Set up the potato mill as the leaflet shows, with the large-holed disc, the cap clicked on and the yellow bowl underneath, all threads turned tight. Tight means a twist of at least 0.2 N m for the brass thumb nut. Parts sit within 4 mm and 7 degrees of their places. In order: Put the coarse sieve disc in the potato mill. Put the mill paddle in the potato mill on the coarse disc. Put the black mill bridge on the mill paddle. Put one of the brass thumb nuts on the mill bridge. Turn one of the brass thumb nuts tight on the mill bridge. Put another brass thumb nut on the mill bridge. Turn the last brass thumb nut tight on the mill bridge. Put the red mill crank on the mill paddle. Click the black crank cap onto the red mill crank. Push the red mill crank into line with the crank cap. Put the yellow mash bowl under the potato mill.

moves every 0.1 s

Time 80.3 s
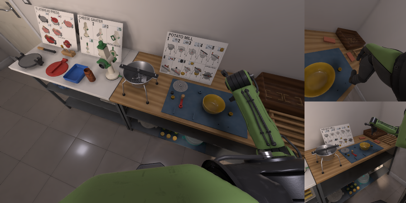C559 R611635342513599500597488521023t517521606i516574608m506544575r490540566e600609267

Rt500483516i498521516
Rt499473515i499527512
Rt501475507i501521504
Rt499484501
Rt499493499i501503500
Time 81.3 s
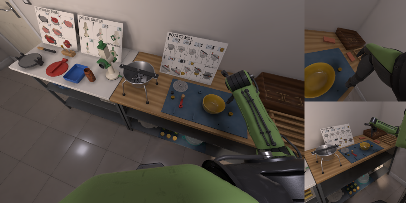C559 R612636343513599500597488520061t515496624i515600625m506544575r490540566e600609267

R515520504500503501500t500515501i500484501
R520527505500503501500t500511500i500488500
R524535506500504502500t500513500i500488500
R527541507501504503500t500507500i500488500
R526544507501505504500t500505500i500495500
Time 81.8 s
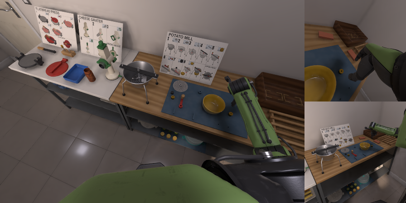C559 R624653346509600499599491514032t515514625i515579625m506544575r490540566e598610268

R523545506501505504500t500503500i500496500
R518541505501504504500i500498500
R513536503501504504500t500499500i500499500
R508529502502504504500t500504499i500494499m500500499r500500499
R503522501502503503500t500501500i500499500r499500500
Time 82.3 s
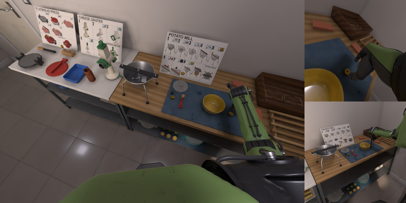C559 R631673348501600500600499506027t515517624i515575625m506543574r490540566e593613273

R501513500t500506499i500494499r500500499
Rt500499500i500502500r500500501
R500500500500500500500t500499500
hold
hold
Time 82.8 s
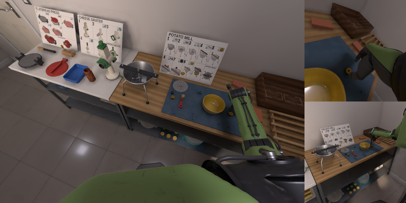C559 R631675348500600500600500505027t515518624i515576625m506543574r490540567e592613274

R499503499500498500500
R500508499500495500500
R500515499500491500500
R500519499500488500500
R500520499500488500500
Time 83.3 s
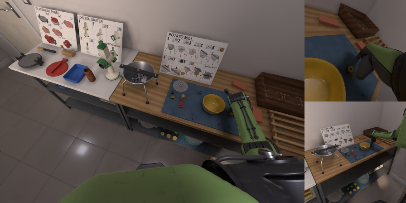C559 R631681347500600500598500519027t515518624i515576625m506543574r490540567e591614272

R500518500500489500500
R500514500500492500500
R500510500500494500500
R500505500
R499502500
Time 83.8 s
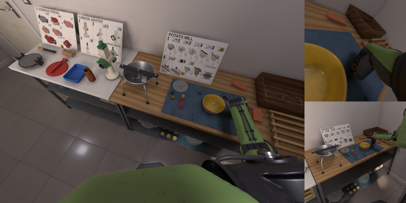C559 R631687348500600500596500530027t515518624i515576625m506543574r490540567e590615271

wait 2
Rt500501500
Rt500505500i500496500
hold
Rt500504500
Rt500503500i500497500
Rt500503500i500497500
Rt500503500
Rt499503500i499497500
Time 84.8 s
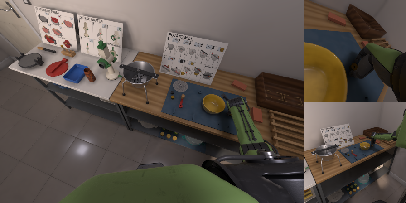C559 R631687348500600500596500529018t515524624i516571625m506543574r490540567e590615271

Rt499504500i499497500
Rt500504500i500497500
Rt500504500i500496500m500500501
Rt500504500i500496500
Rt500499500i500496500
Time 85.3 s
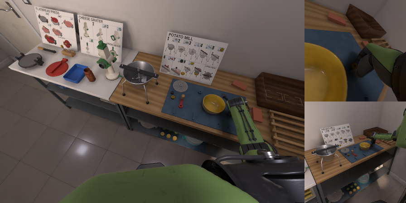C559 R631687348500600500596500529012t515529624i515567625m506543574r490540567e590615271

Rt500503499i500498499r500500499
Rt501508498i501493498m500500498r500500497
Rt502515496i502488497m500500497
Ri502488497m500500497r500500497
Rt501513496i501487496m500500497r500500497
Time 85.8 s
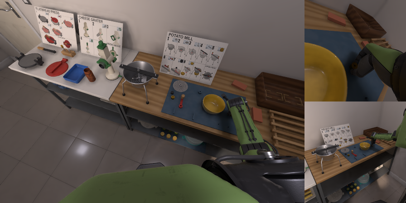C559 R631687348500600500596500529009t515530624i516566625m506543572r490540563e590615271

Rm500500497r500500497
R500500500m500500497r500500497
Rm500500497r500500497
hold
R500497500500501500500i502488497m500500497r500501497
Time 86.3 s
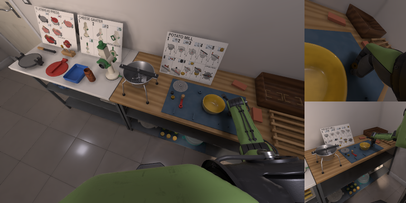C559 R631687347500600500596500529009t515530624i515565625m506543567r490540559e590615271

R500493500500504500500
R500490500500505500500m500500497
R500489500500506500500m500501498r500501499
R499485501500505499500
R498480502500504499500
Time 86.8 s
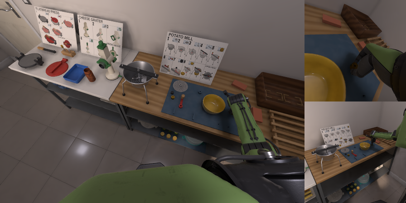C559 R631681348501600500598499521010t515530624i515566625m506544564r490542556e591615271

R497473503500503498500m500501499r500501499
R496465504499502497500
R494457505499502496500
R493450506499502496500
R492446507499503496500
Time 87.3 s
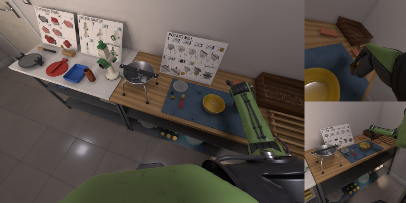C559 R629660350507600499598494517010t515530624i515566625m506545563r490543555e595611271

R493444508498503497500
R492443508498503498500
R492443508498502499500
R491444509
R490445509
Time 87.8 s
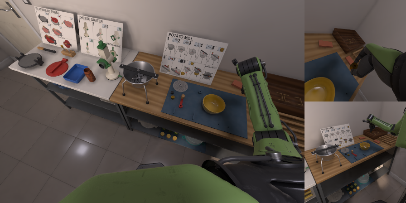C559 R624631354509599496599491513010t515530624i515566625m506545563r490543555e598605279

R488447508503497498500
R486451507508494495500
R484453506511491493500
R481453506513490493500
R475461505512488494500
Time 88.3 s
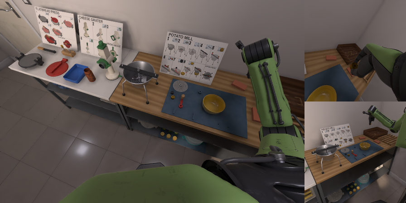C559 R617605359518597515595479524010t515530624i515566625m506545563r490543555e601600282

R467474503510487497500
R469499501504491501500
R477528500496496506500
R485545500490500509500
R489547500489502509500
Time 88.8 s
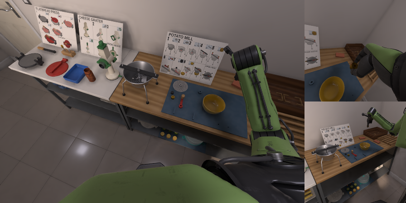C559 R604614359510599514593486533010t515530624i515566625m506545563r490543555e597605281

R492539499490502507500
R494531499493501505500
R496520499496501503500
hold
hold
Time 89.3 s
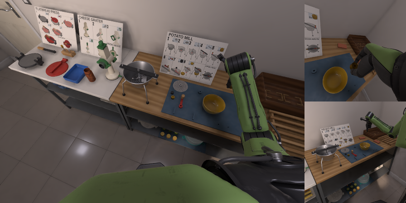C559 R602625358503600505594495533010t515530624i515566625m506545563r490543555e592610281

hold
hold
B500500507
B500500520
B500500535
R498500501500499500500 B500500548
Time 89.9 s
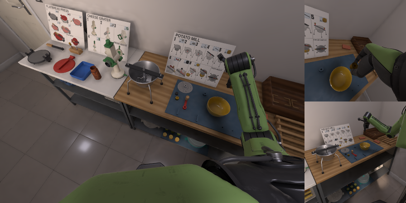C559 R602625358503600505594495533010t515531624i515566625m506545563r490543555e592610280

B500500558
R498500501 B500500567
B500500573
R499499500 B500500578
B500500579
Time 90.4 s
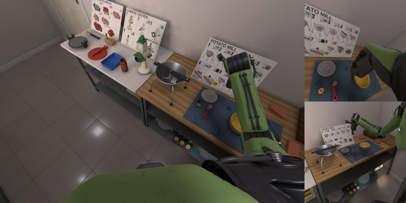C559 R602625358503600505594495533010t515531624i515566625m506545563r490543555e593610279

B500500578
B500500574
B500500567
B500500559
B500500548
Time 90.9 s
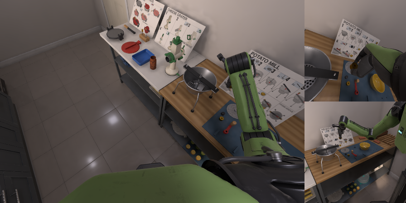C559 R602625358503600505594495533010t515531624i515566625m506545563r490543555e593610280

R500500499 B500500536
B500500522
R501500499
hold
hold
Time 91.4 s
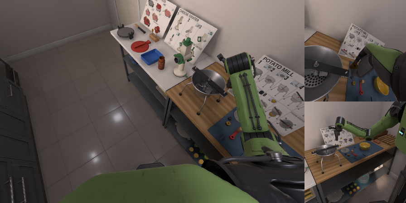C559 R602625358503600505594495533010t515531624i515566625m506545563r490543555e592610281

hold
hold
R499498500
R499491500502499499500
R499482499504499498500
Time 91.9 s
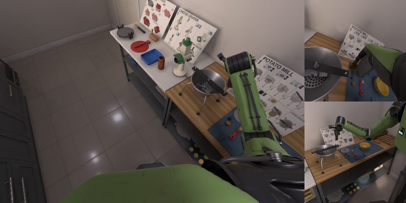C559 R602623358504600507594494534010t515531624i515566625m506545563r490543555e592610281

R499473499506498496500
R498472500507497496500
R497495501501499500500
R498523503493501504500
R499536504489502506500
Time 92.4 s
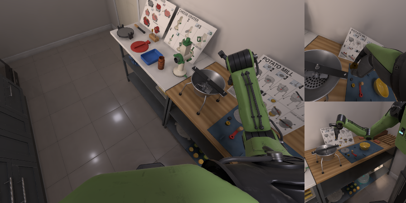C559 R601622359504600507594494535010t515531624i515566625m506545563r490543555e593609282

R500533503491502505500
R500526501495501503500
R500519499
R499511499
R499504499500500500500
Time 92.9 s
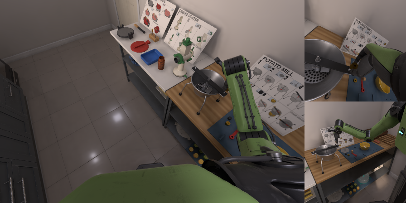C559 R601632359500600500594500534010t515531624i515566625m506545563r490543555e589612282

R499500500500500500500
Rt502512497i502486496
hold
hold
hold
hold
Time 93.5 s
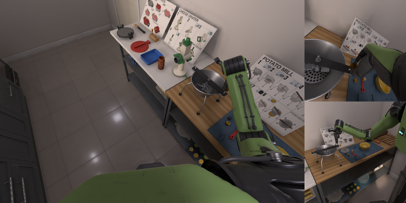C559 R601632358500600500594500534010t515530624i515565625m506545563r490543555e589612282

hold
hold
R500502500
R500504500
R500506500500499500500
R500506500
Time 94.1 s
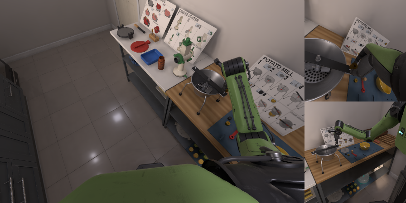C559 R601634359500600500594500535010t515530624i515565625m506545563r490543555e589612281

R500505500500499500500
R500504500
R500505500501499500500
R499505500
R499505500500499500500
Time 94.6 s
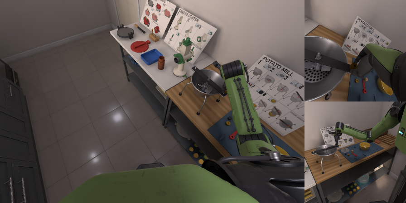C559 R601637359500600501593500536010t515530624i515565625m506545563r490543555e589613279

R500505500
R500505500500499500500
R500504500500499500500
R500503500500499500500
hold
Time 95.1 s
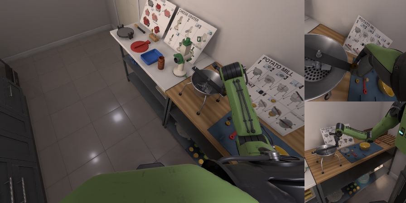C559 R601639359500600500593500538010t515530624i515565625m506545563r490543555e588614279

hold
Rt501510497i501490497
Rt500503499i500497499
Rt500499500i500501500
Rt500498500i500502500
Rt500497500i500503500
hold
Rt500498500m500500501r500500501
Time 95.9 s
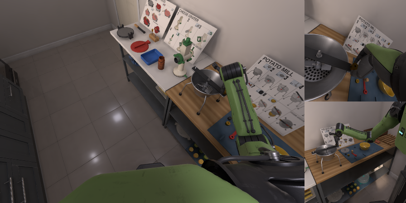C559 R601639359500600501593500538016t514526624i515569625m506545563r490543555e589614278

Rt501498500m500499505r500498505
Rm500498507r500497506
Rm500498508r500498507
Rm500498504r500499506
R501500500m500500502r500500504
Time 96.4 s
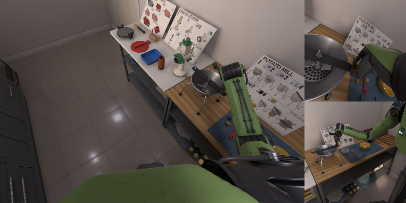C559 R601639359500600501593500538016t515525624i515569625m506542571r490540564e589614279

R502500501500501500500m500500502
R502500501t500499500m500501503
Rm500501502r500500501
hold
Rm500501501
Rt500503500i500497500
Rt500504500
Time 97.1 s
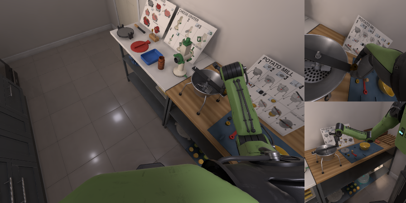C559 R602639359500600501593500537016t515525624i515568625m506543574r490540566e589613279

Ri500496500
Rt500499500i500496500
hold
Ri500496500
Ri500496500
Ri500496500
Rt500504500i500497499r500500499
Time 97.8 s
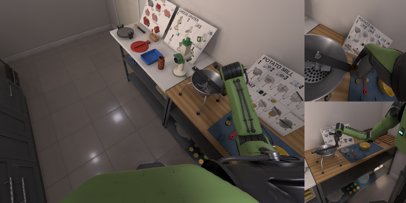C559 R602639359500600501593500537014t515524624i515563625m506544574r490540566e589613279

Rt501508499i501494498m500500497r500500497
Rt501509498i501493497
Rt501509498i502492498m500500497r500500497
Ri501492498m500500497r500500497
Rm500500497
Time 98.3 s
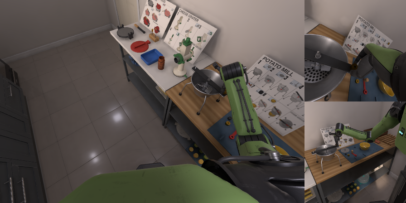C559 R602639359500600501593500537012t515527624i516562625m507544570r490540562e589613279

Rm500500497r500500497
R500500500
Rm500500497r500501497
hold
hold
Rm500500497r500501498
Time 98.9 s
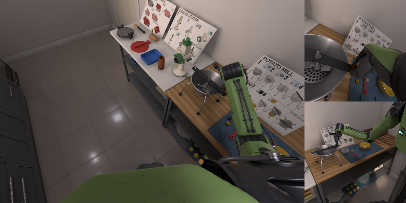C559 R602639359500600501593500537012t515526624i515562625m507544566r490541558e589613279

hold
hold
Rm500501499r500501499
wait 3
Rt501504499i501496499m500500501r500500501
Rt500496500i500504500m500500502r500499502
Rt498495500i501505500m500499503r500499503
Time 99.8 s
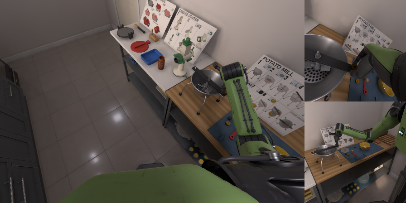C559 R602639359500600501593500537015t515524624i516564625m507545564r490542557e589613279

Rt493497500i507503500m500499503
Rt487502500i512498500r500500502
Rt485507500i514493500m500500502
Rt490508500i509492500r500500502
Rt498509500i502492499m500500502
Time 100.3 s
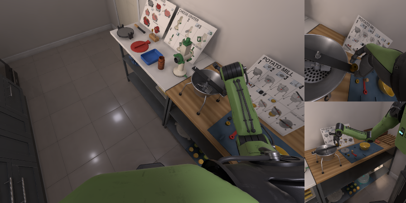C559 R602639359500600501593500537008t499529624i531559625m507544568r490542560e589613279

Rt505510500i496491498
Rt508510499i493490497
Rt509506499i495493498
Ri496494498
Rt510505500i496495498r500499501
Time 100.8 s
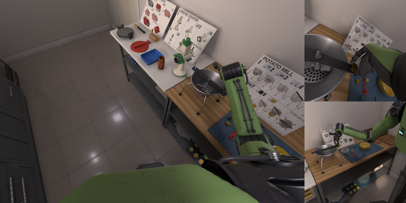C559 R602639359500600501593500537004t502531624i527556625m507544569r490542561e589613279

Rt510505499i495495497m500500501
Rt511506498i494495497
Rt511507498i493494497
Rt511508498i494493497
Rt510509498i495493498
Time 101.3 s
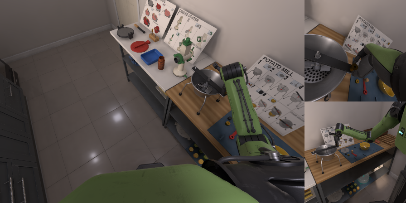C559 R602639359500600501593500537011t510527624i519561625m507544570r490541561e589613279

Rt509510497
Rt504499500i497502500
Rt502496500i499504500
Rt501496500i500505500
Rt496497500i504503500
